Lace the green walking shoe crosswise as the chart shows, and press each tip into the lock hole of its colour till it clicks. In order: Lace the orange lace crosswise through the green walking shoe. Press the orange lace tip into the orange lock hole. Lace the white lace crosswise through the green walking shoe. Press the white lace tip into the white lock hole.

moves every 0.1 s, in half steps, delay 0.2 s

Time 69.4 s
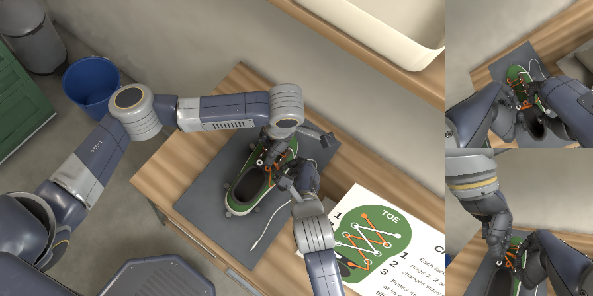C568 R546707317456580542570501571000t518537607i519552608m507545562r489543556l478542551e574693206 L540704321473585454454447429005t518468607i518439608m506457574r490460566l478461559e465664330

L498502496i500506500
L497500499t500498500i500506500
Li500504499
Lt500502500i500501499
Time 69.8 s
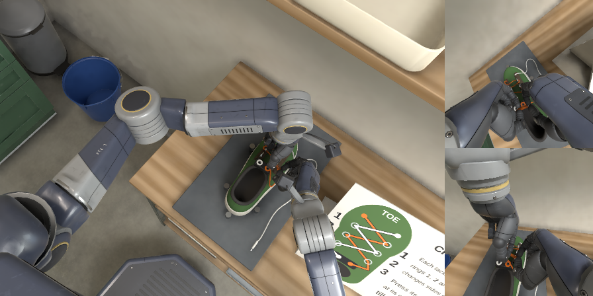C568 R546707317456580542570501571000t518537607i519552608m507545562r489543556l478542551e574693206 L541705320470585457452447430000t518464607i519445609m506457574r490460566l478461559e466664330

Rt500504498i501496497 Lt500499498i501503497m500499499r500500499
Rt500501499i500499499 Lt500497497i501505497m500500497r500500497l501500497
Rt500499500i500501500 Li501505497m500500497
Rt500498500i500502500 Lt500496498m500500497r500500497
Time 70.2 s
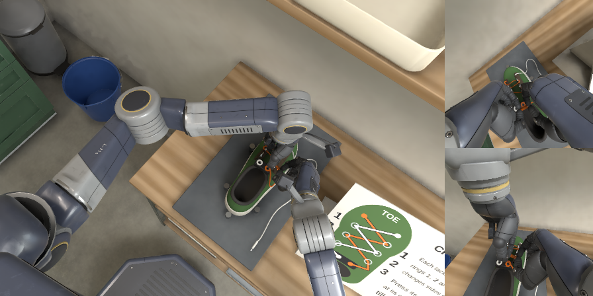C568 R546707317456580542570501571000t518537607i519552608m507545562r489543556l478542551e574693206 L541705320470585457452447430000t518464606i519448608m506457573r490460566l478461559e466664330

Rt500496500i499504500 Li501505497m500500497r500500497l501499498
Rt500495500i499508500m500499503r500499502l500500501 Lm500500497l501499498
Rt500498500m500498507r500500504l500500503 Lm500500497r500500497l500500498
Rm500498507r500499504l500499503 Lm500500497l500500498
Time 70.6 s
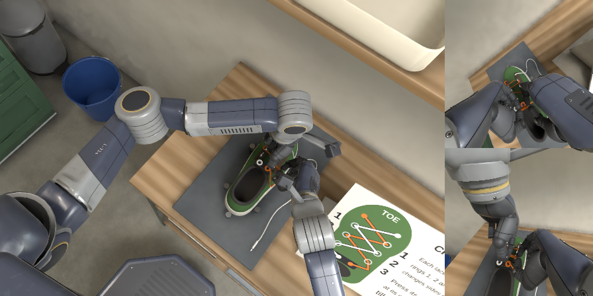C568 R546707317456580542570501571000t517535607i519554608m507545562r489543556l478542551e574693206 L541705320470585456452447430000t518464606i519448608m506457570r490460562l479461556e466664330

Rm499499507r501497504l501498505 Lm500500497r500499497l500500498
Rm499500505r501498504l501499503
Rm500500502r500498504l500500503 L497498499503500501500m500500497r500499498l500499498
R497498499499496498500m500501502r500500502l500500502 L498498496506498504500
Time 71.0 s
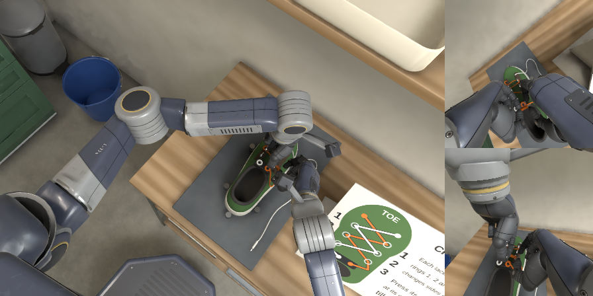C568 R546707317456580542570501571004t517533607i518561608m507543570r490541561l478540555e574693206 L541705320470585456452447430000t518464606i519448608m507456566r490460559l479460553e466664330

R497498499498494496500r500500502 L501498493511492506500t501495498m500499498r500499498
R500498500498490495500 L505496491518488510500
R498498501497488493500t500504500i500496500m500500501r500500502l501499501 L508496488521486512500
R500498500497490493500i500495500 L506498489520486511500
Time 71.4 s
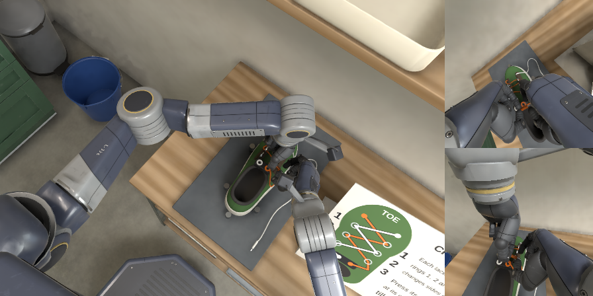C568 R546707317456580540568500573004t517533607i518561608m506544573r490540564l478540558e574692206 L541705319469586460455449427000t518464606i519448608m507456563r490458557l478459551e468663329

R497498499498492495500t500504500i501495500 L502498490515490509500
Rt500497500i501495500 L499496494509494505500
Ri500495500 L497498497503498501500
Rt501498499i500499499
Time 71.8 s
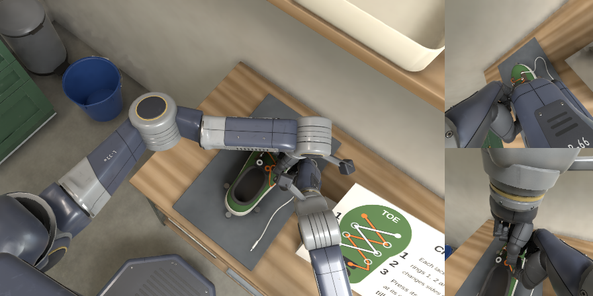C568 R546707316457583535562499578000t517536607i518557608m506543574r490540566l479539559e576690207 L543705318465588468467457416000t518464606i519448608m507456563r490458556l478459551e475660324

Rt500503498i500498498m500500499r500501499
R497500499t501506497i501496497m500500497r500500497l500500497
Rt500503500i500497500m500500501r500501500l500500501
Rt500500501i500500501m500500501r500500501l500500501 Lt500498499i500503499
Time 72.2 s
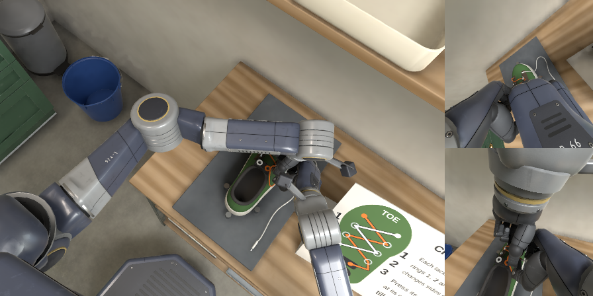C568 R546707317457583535562499578000t517535606i519554607m506544574r490540566l479539559e576690207 L543705317465588469468457415000t518464606i519448608m507456563r490458556l478459551e475660324

Rt500502499i500498499m500500499r500501500l500501500 L497498499t500501500i500501500
Rt500503498m500500497r500500497l501500497 Lt500502500i500499500
Rt501504498i501496498m500500497l501500497 Lt500503500i500497499
Rt501504499m500500497r500500497l501500498 Lt500504500i499495499
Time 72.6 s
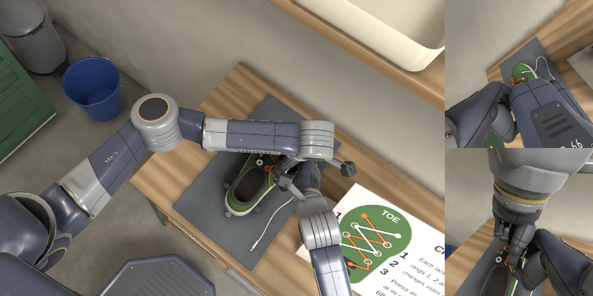C568 R546707317457583535562499578000t517536606i519553607m506543573r490541565l479539559e576690207 L543705317465588469468457415000t518464606i519448608m507456563r490458556l478459551e475660324

Rm500500497r500500497l500500498 Lt500505501i499491500m500501503r500501502l500501502
Rt500504499m500500497l500500498 Lt500503500i499492500m500501506r500503503l501502503
Rt500505498i500496498m500500497r500500497l500500498 Lt500502500i500496500m500501508r500501506l500501505
Rm500500497l500501498 Lt500502500m500500506r500500504
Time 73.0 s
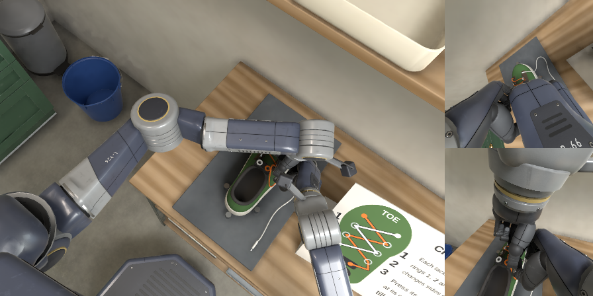C568 R546707317457583535562499578000t518537606i519552608m507544569r491540561l479539556e576690207 L543705317465588469468457416004t518468606i518443608m507456563r490458557l478459551e475660324

Rm500500497r499501497l500501498 Lt500501500m500500505r500501503l500500502
L498498501r500500502l500500502
R499500498i501495497m500501498l500501498 L497494503499500498500r500500502
R499502498504500505500m500501498r500501499 L495490504499502494500t500495500i500505500m500500501r500499503l501500503
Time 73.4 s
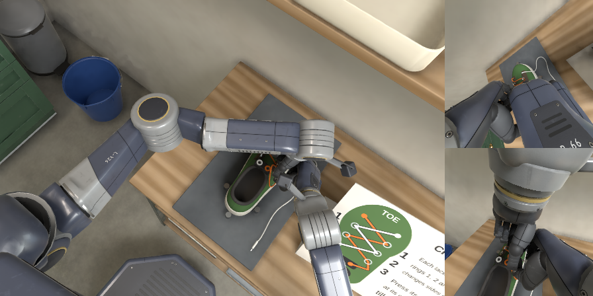C568 R546707317457583535562499578000t517537606i519552608m507544565r490541558l479540553e576690207 L543705317465588469468457416008t518470606i518438608m507457572r490460562l478461556e475660324

R497504499510500513500 L492490506496506486500e475496522
R496504502515498519500e484530474 L489494509494508481500i500505500e459508532
R495506502518498525500r500501499l500501500 L487498510492510473500t500497500i501505500e446526535
R494508505522498530500 L486502508492512468500i501505500e439530536
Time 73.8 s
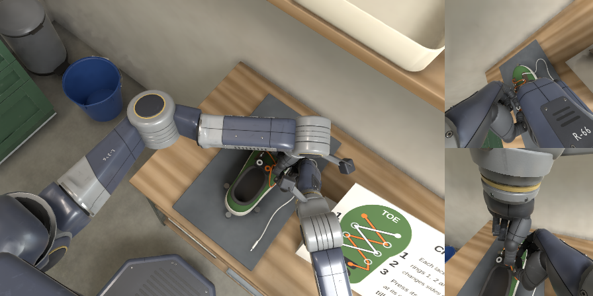C568 R546707317454580538562499578000t517537606i519552608m507545563r490542557l478541551e574693204 L543703318468590469464458417003t518467606i518442608m507457574r491460565l479461559e472660326

R492510506523498531500 L486504508491514467500t500498500i501505500
R492508506523498531500 L486502508490514467500t500497500i500503500
R491508504523498531500 L486504508490512467500t500497500
R492510506523498531500 L485504507490512467500t500496500
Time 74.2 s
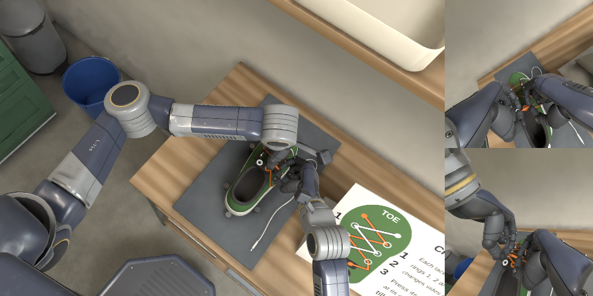C568 R544709318436559549561500580000t517537606i519552608m507545563r490542556l478542551e566705197 L541704321488593465445464424000t518464606i520448608m507457574r491459566l479461559e455668335

R492510506523500531500 L485504507490512469500t500496500
R492508506524502529500 L488506508492512468500t500495500
R491508504524506529500 L489508509492512468500t500498498i500503498m500500499l500500499
R491510504522508530500 L487510510490514467500i501503498m500500498r499500498l500500498
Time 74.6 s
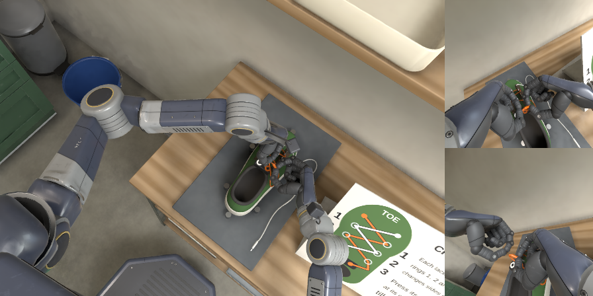C568 R543710320425536556560501580000t517537606i519552608m507545563r490542556l478542551e558712195 L539705322505591459432473431000t517461607i519448608m507457574r491459566l479461559e444677337

R491512504522508530500 L487510510490514467500t501498498m500500497r499500497l500500497e443554482
R489510505522508530500 L489510509490512469500m500500497r500500497
R489508505521508528500 L489510509491510471500m500500497r500500497l500499498
R492508501517508523500 L492510506494508476500t500498499r500499498l500499498
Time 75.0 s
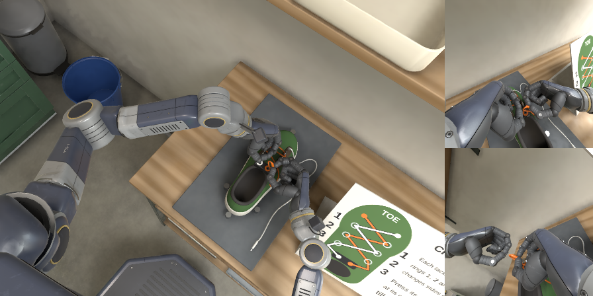C568 R541711322424505564564501577000t517537606i519552608m507545563r490542556l478542551e537725196 L537707324524584451420489441000t518460606i520449608m507457571r490460563l479461557e429692333

R494506501512506517500 L494506505496506482500m500499498
R496502500507502510500 L496502502498504490500
R497500499
L499500498499500498500
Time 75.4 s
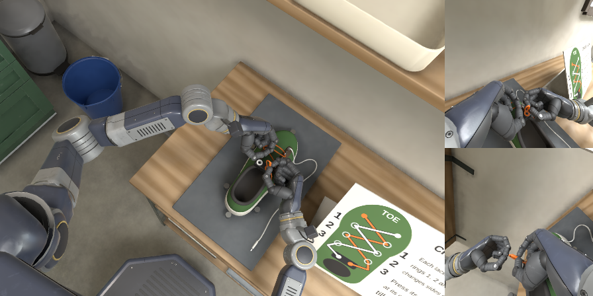C568 R539712323428486567568503573000t517537606i519552608m507545563r490542556l478542551e528728198 L536708326534577446416500446000t518460606i520449608m507456569r490459561l478460555e424699328

hold
hold
R499500498503500501500 L501496493507500506500t500499499
L506494489513500509500i500502499
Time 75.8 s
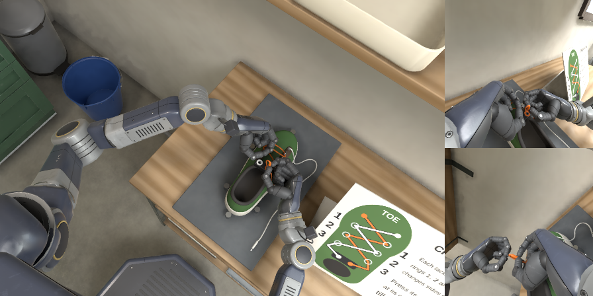C568 R539712323428485567568503574000t517537606i519552608m507545563r490542556l478542551e527728198 L536709326535576445415500447000t517460606i520449608m507456568r490459561l478460555e424700328

R499502498503502503500 L511494486522498514500
R498502496503502503500 L512494483526496519500
R497504497503500503500 L512492483529496520500e537450527
R497504499503500503500 L512494483531496519500e542446525
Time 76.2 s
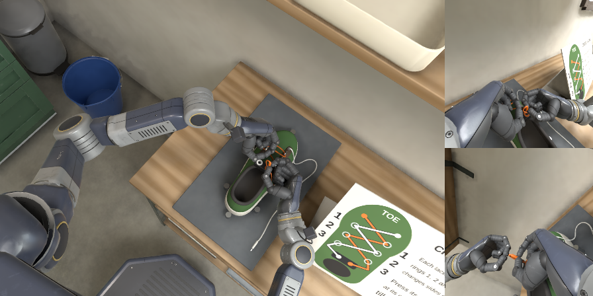C568 R539713323428482567568503573000t517537606i519552608m507545563r490542556l478542551e526729199 L538708324528585456416500446000t517461606i519449608m507456568r490459561l478460555e429693332

R497504499 L509498485531496519500
R499502498 L506502489528496518500
R499502498501500502500 L505506491524496515500
R499502498 L504508494521496512500
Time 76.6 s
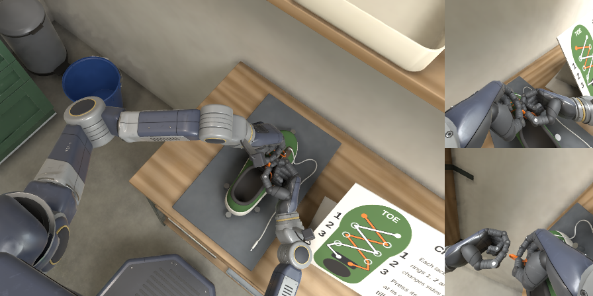C568 R539714323429480567568503573000t517537606i519552608m507545563r490542556l478542551e525729199 L540708322517595474418500443000t517461606i519449608m507456568r490459561l478460555e435685336

L500508496512498508500
L499510498504500505500
R497502499 L499510498
L498510496t501497499i501503498
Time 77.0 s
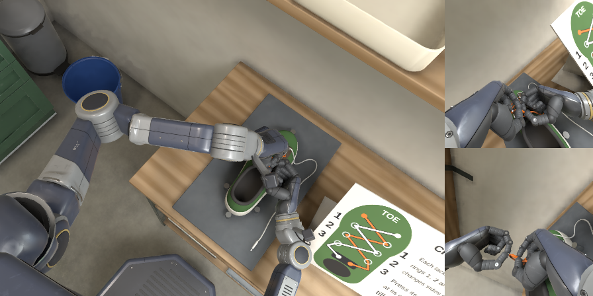C568 R539714323429479567568503573000t517537606i519552608m507545563r490542556l478542551e525729199 L540710322509599489419500441000t517461606i519449608m507456568r490459561l478460555e442680336

L498512496t501495498i501505497m500500498r500499498l500500499
L497514497m500500497r500499497l500499498
R497500499 L497516499
L498518496m500500497r500499497l501499498
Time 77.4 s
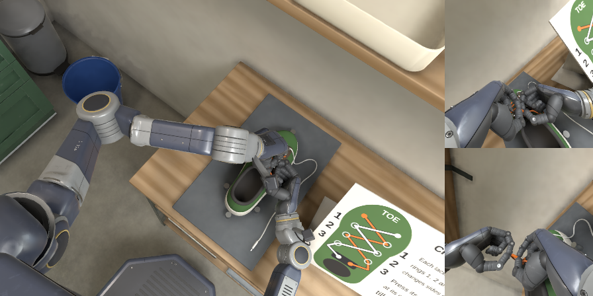C568 R539715323429479567568503573000t517537606i519552608m507545563r490543556l478542551e525729199 L540711322508599489419500441000t518460605i520450607m507456568r490459561l478460555e442681336

L498518496m500499498l500499498
L498518496m500499498
Lt500496499i500504499m499500500
Lm500500501r500500501l501501501
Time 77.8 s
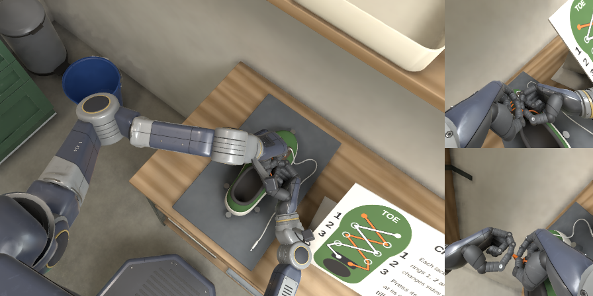C568 R539715323429479567568503573000t517537606i519552608m507545563r490542556l478542551e525729199 L540713321509599489419501441000t518460605i520450606m507456564r490457557l478458552e442682336

hold
Lm500500501
hold
Lm500501501
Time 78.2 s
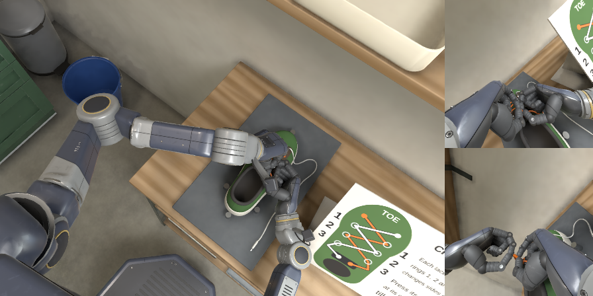C568 R539715323429479567568503573000t517537606i519552608m507545563r490542556l478542551e525729199 L541713321509599489419501441000t517461605i520450606m506456565r490457558l479459552e442682336

hold
Lm500500501r500501501
L495514498
L495508498
hold
R497496499 L496514500
R497496499501500497500 L493518499t501495499m500500499r499499499
